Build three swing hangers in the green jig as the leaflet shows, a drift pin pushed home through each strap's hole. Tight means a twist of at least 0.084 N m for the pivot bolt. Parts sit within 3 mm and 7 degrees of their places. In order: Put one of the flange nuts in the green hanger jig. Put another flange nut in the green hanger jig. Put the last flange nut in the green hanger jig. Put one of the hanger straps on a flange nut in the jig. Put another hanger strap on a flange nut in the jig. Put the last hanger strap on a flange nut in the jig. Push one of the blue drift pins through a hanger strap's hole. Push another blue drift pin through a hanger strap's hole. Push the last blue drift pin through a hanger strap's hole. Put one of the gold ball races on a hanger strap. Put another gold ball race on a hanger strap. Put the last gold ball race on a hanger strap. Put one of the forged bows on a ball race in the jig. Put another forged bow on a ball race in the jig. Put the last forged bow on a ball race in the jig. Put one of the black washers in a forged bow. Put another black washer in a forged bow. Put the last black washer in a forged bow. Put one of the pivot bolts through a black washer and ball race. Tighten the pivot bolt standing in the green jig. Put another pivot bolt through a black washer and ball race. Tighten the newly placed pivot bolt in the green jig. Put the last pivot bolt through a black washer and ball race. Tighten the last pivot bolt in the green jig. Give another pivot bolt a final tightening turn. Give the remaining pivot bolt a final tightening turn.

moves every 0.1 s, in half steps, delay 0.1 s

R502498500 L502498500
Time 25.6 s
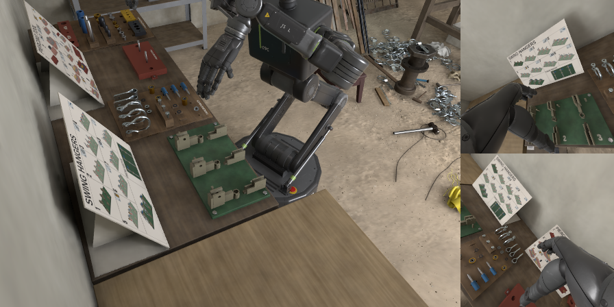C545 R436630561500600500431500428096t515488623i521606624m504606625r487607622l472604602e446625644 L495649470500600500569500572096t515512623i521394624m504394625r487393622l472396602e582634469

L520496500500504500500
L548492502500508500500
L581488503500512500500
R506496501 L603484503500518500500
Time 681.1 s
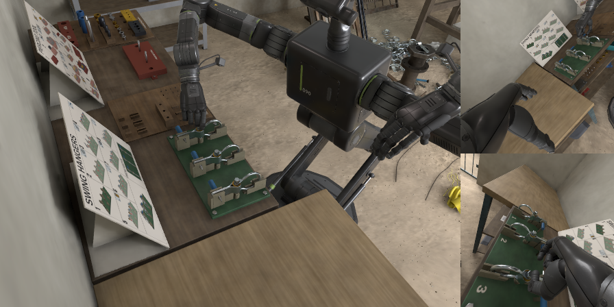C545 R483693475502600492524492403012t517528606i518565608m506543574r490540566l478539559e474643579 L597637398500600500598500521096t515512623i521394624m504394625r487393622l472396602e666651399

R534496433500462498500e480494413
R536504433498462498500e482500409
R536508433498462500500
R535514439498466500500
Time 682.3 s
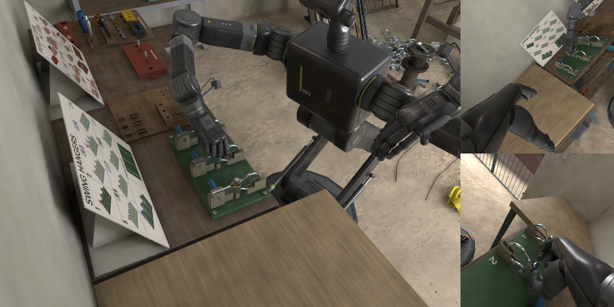C545 R496699450506600494566491426012t517528606i518565608m506543574r490540566l478539559e469646546 L597637398500600500598500521096t515512623i521394624m504394625r487393622l472396602e666651399

hold
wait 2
R498498502500512500500
R498498502500526500500e504478518
R498498504500534500500
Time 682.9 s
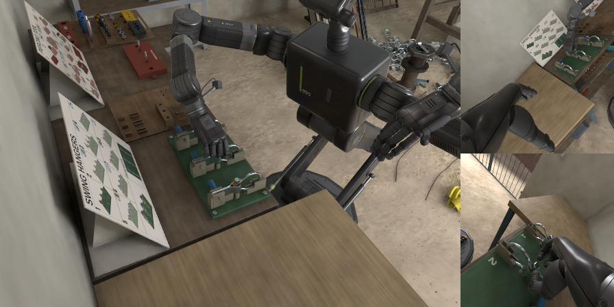C545 R496699450506600493562491422012t517528606i518565608m506543574r490540566l478539559e469646546 L597637398500600500598500521096t515512623i521394624m504394625r487393622l472396602e666651399

R500496504500532500500
R500498502498520500500
R500498502498508500500
hold
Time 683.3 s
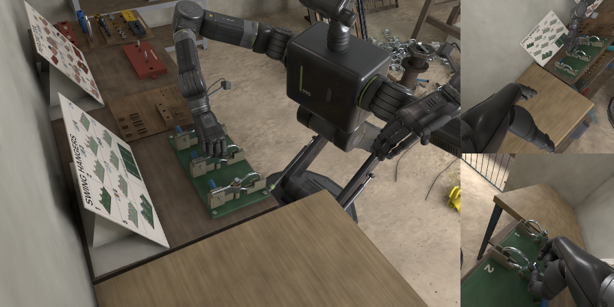C545 R496699450504600492547491412012t517528606i518565608m506543574r490540566l478539559e470641549 L598637398500600500598500521096t515512623i521394624m504394625r487393622l472396602e666651399

Rt500503500i500497500
Rt500505500i500495500
hold
Ri501495500
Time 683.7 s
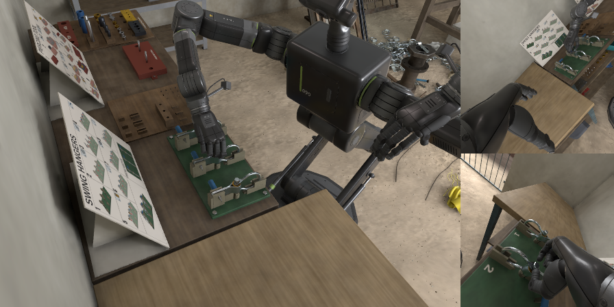C545 R496699450504600492547491412007t517531606i518562608m506543574r490540566l478539559e470641550 L597637398500600500598500521096t515512623i521394624m504394625r487393622l472396602e666651399

Rt501502500i501495500
Ri501495500
Rt500498500i500499500
Rt501506496i501494496m500500499r500500499l501500499
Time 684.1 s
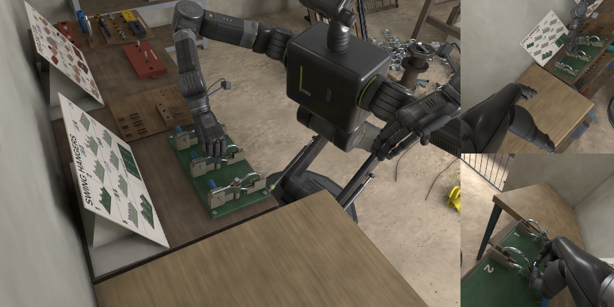C545 R496699450504600492547491412003t518532607i519558608m506543574r490540566l478539559e470641550 L597637398500600500598500521096t515512623i521394624m504394625r487393622l472396602e666651399

Rt501514492i502488491m500500497r500500497l501500497
Rt502519489i503484488
Rm500500497r500500497
R500498502500504500500t502519489i500482488m500500497r500500497l500500498
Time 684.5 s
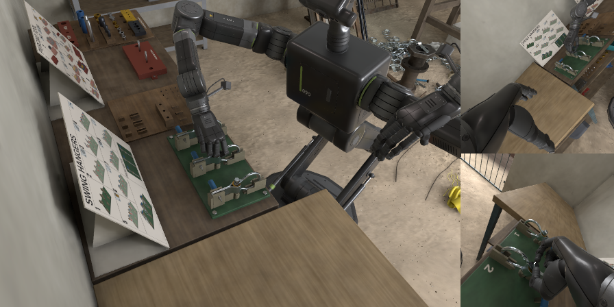C545 R496699450504600492547491412002t517534606i522557608m506544571r490540563l479539557e470641550 L597637398500600500598500521096t515512623i521394624m504394625r487393622l472396602e666651399

R498500502500510500500m500500497l500500498
R498500502500518500500m500500497r500500497l501501498
R498502502500526500500m500500497r500500497l501501498e511464507
R498502502500530500500
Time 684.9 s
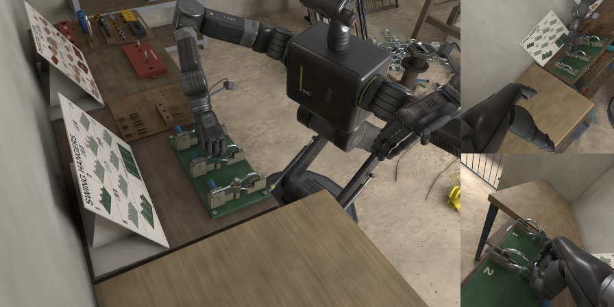C545 R496699450504600492539491409002t516534606i519558608m507544568r490540560l479540554e470639550 L598637398500600500598500521096t515512623i521394624m504394625r487393622l472396602e666651399

R498502502500530500500t504519489i504481487m500500497r500501498l500500498
R498502502500530500500
R496502502500530500500
R496502502500530500500m500501498r499501499l500501499e514468497
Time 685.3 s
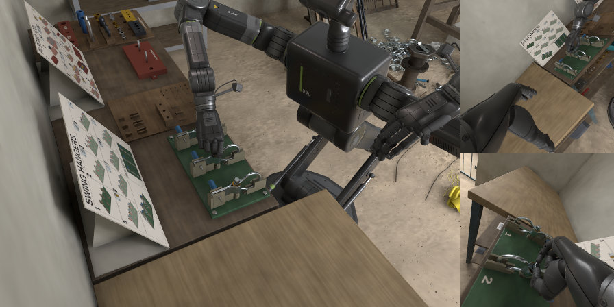C545 R496699450502600492520491402002t516534606i518558608m507544565r491541558l479540552e473631550 L598637398500600500598500521096t515512623i521394624m504394625r487393622l472396602e666651399

R498502502500530500500e508482497
R496502502500532500500e502494500
R496502502500532500500r500501499l500501499e498504498
R496502502500532502500e494514497
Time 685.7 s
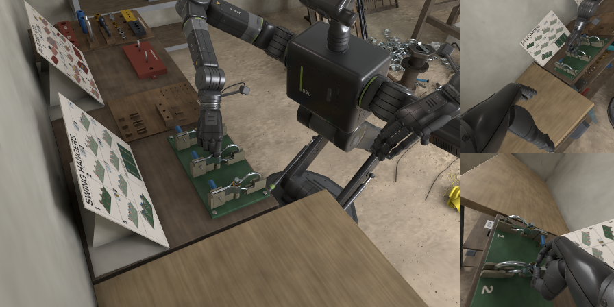C545 R496699450501600491500491400002t515534606i518558608m507545563r490541557l479541552e475626550 L598637398500600500598500521096t515512623i521394624m504394625r487393622l472396602e666651399

R496502502500532502500
R496502502500532500500
R496502502500532500500
R496502502500532500500
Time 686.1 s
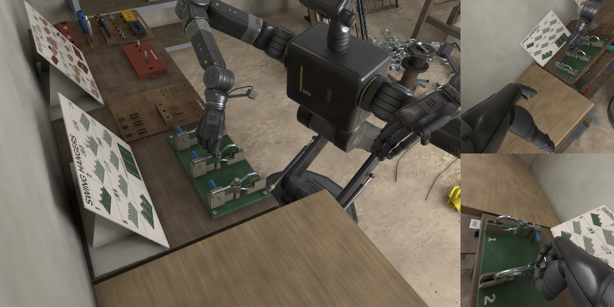C545 R496699450499600491480491402002t514534606i518558609m507545563r490542556l478542551e474628549 L598637398500600500598500521096t515512623i521394624m504394625r487393622l472396602e665651399

R496502502500532500500
R496502502500530500500
R494502505500528500500t509520488r500501499
R494502505500520500500
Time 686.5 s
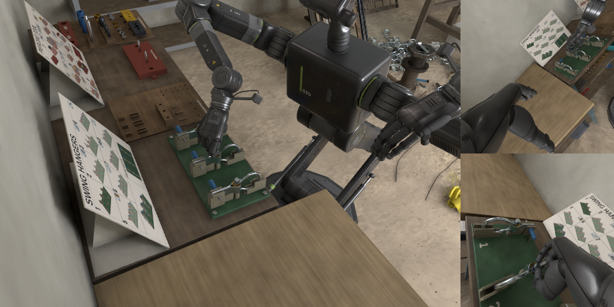C545 R496699451497600492461491408003t512534607i519558609m507545563r490542556l478542551e475627546 L598637398500600500598500521096t515512623i521394624m504394625r487393622l472396602e665651399

R496502502
hold
hold
R496502502500494500500t506511495i502489494e502496502
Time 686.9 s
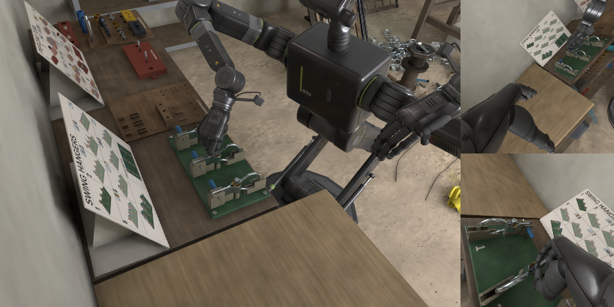C545 R496699451497600492456491411003t512534607i519558609m507545563r490543555l478542551e475627544 L598637398500600500598500521096t515512623i521394624m504394625r487393622l472396602e665651399

R496500502500484500500t499500500i500499500
R496500502500478500500t500499500i500501500
R496500502500478500500t499498500i499502500
R496500502500486500500t500497500i500503500
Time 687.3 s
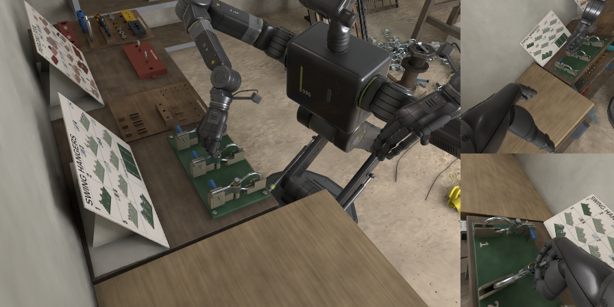C545 R495699451497600492466491406003t512533607i519558609m507545563r490543555l478542551e475627546 L597637398500600500598500521096t515512623i521394624m504394625r487393622l472396602e665651399

R500498502500494500500t500497500i500503500
Rt502495500i499507499m500499504r500499504l500498503
Rt504497500i499505499m500498507
Rt504499500m500498507r500498507l501498506
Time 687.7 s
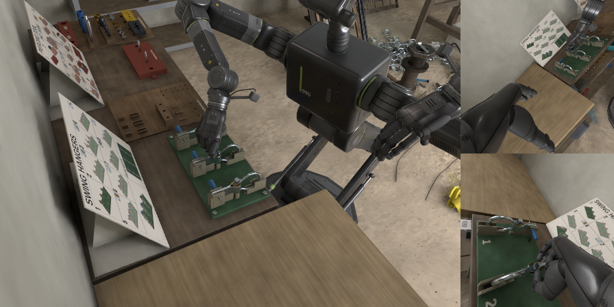C545 R495699450498600492471492405010t513529607i518564608m507544565r490542557l478541552e475627547 L597637398500600500598500521096t515512623i521394624m504394625r487393622l472396602e665651399

Rt504500500m500500506r500499503l500500504
Rm500501505l500500502
Rr500500502l500500502
hold
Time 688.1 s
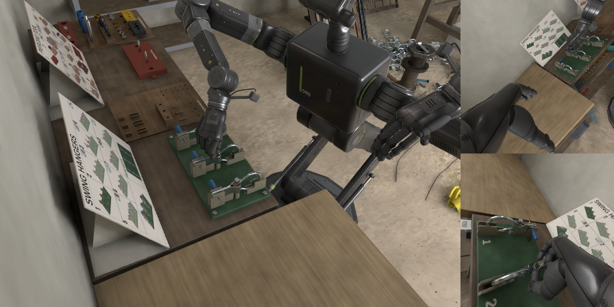C545 R495699450498600492471491405012t517528607i518566608m507543573r490541562l478540556e475627547 L597637398500600500598500521096t515512623i521394624m504394625r487393622l472396602e665651399

hold
R498498502500488500500r500500502l500500501
R500498502500474500500
R500498504500468500500r500500502l501500501
R500498504500468500500r500499501e499500512
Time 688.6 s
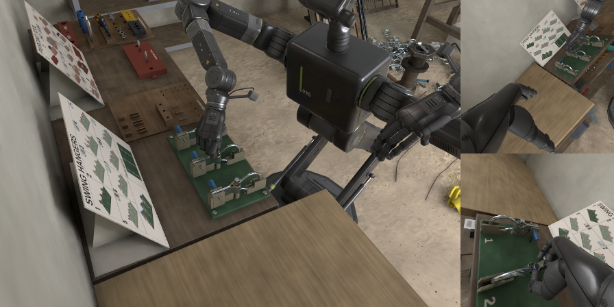C545 R495699450498600492479492403012t517528607i518566608m507544574r490541565l478540558e474628549 L597637398500600500598500521096t515512623i521394624m504394625r487393622l472396602e665651399

R498498502500468500500
R498498502500468500500l500499501
R500498502498470500500
R500498502498468500500
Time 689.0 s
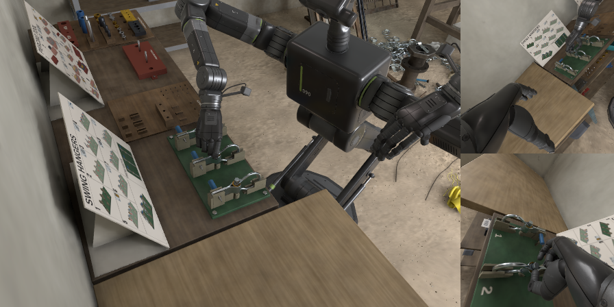C545 R495699450500600492501492400012t517528607i518566608m507544574r490540566l479539559e474629551 L597637398500600500598500521096t515512623i521394624m504394625r487393622l472396602e666651399

R500498502500468500500
R500498502500468500500
R502498502500468500500
R500498502500468500500
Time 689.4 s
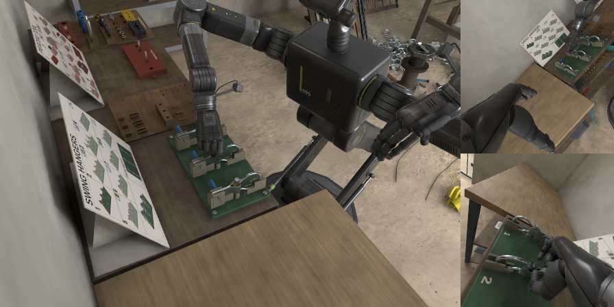C545 R495699450502600492523492403012t517528607i518566608m507544574r490540566l479539560e471635551 L597637398500600500598500521096t515512623i521394624m504394625r487393622l472396602e666651399

R500498502500468500500e491530493
R500498502498468500500
R502498502498468500500
R500500502500468500500
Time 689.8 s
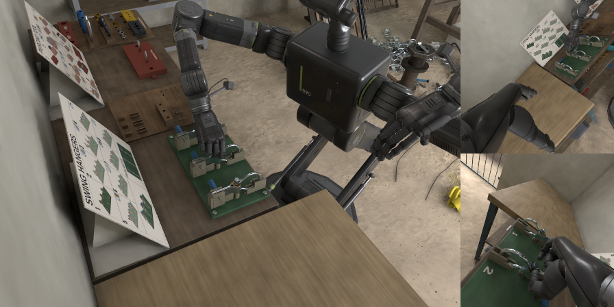C545 R496699450504600492544491411012t517528607i518566608m507544574r490540566l479539560e469642550 L597637398500600500598500521096t515512623i521394624m504394625r487393622l472396602e666651399

R500498502500468500500
R500498502500468500500
R502498502500468500500
R502498502500468500500e500512474
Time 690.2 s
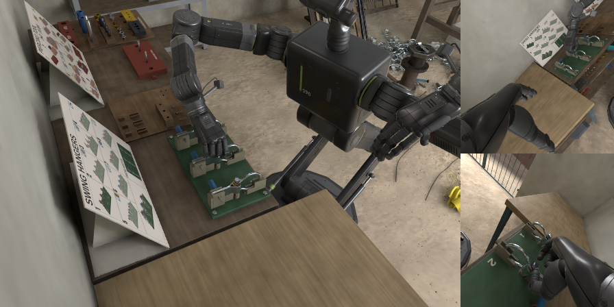C545 R496699450505600493563491423012t517528607i518566608m507544574r490540566l479539560e468648547 L597637397500600500598500521096t515512623i521394624m504394625r487393622l472396602e666651399

R500500502500470500500
R500500502500470500500
R502500502500468500500
R502498502500470500500
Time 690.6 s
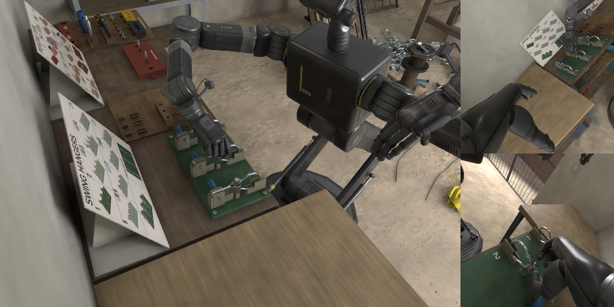C545 R496699450507600494578491439012t517528607i518566608m507544574r490540566l479539560e468651542 L597637398500600500598500521096t515512623i521394624m504394625r487393622l472396602e666651399

R500498502500482500500
hold
R500498504
Rt500503500i500497500
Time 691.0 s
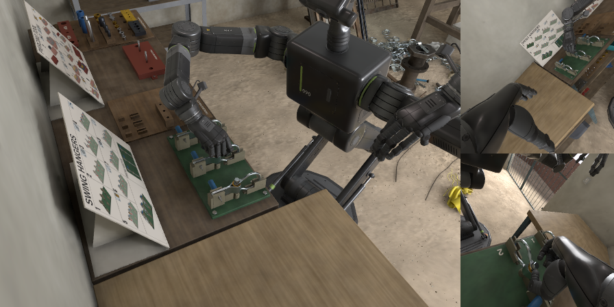C545 R496699450507600495586491450012t517528607i518566608m507544574r490540566l479539560e469652538 L597637397500600500598500521096t515512623i521394624m504394625r487393622l472396602e666651399

Rt500505500i500495500
hold
Rt500503500i500495500
Ri500495500
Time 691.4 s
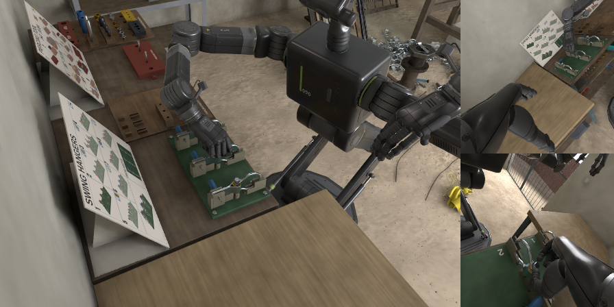C545 R496699450507600495586491450006t517532607i518562608m507544574r490540566l479539560e469652538 L597637398500600500598500521096t515512623i521394624m504394625r487393622l472396602e666651399

Rt500502500i500495500
Rt500500499i500499500
Rt501505497i501494496m500500499r500501499l500501499
Rt502513492i503487491m500500497r500500497l501500497
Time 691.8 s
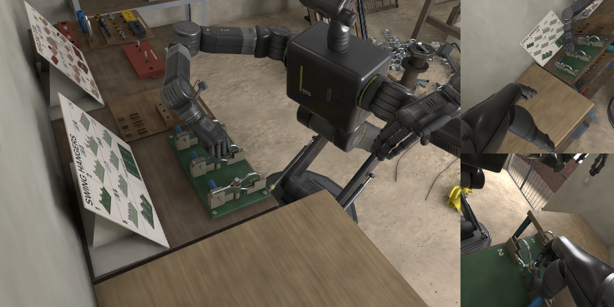C545 R496699450507600495586491450003t517533607i518558609m507544574r490540566l479539560e469652538 L597637398500600500598500521096t515512623i521394624m504394625r487393622l472396602e666651399

Rt503518490i504483488
Rt502517490m500500497r500500497l501500497
R500498502500504500500t502519489i504481488m500500497r500500497l501500497
R500500502500508500500m500500497r500500497
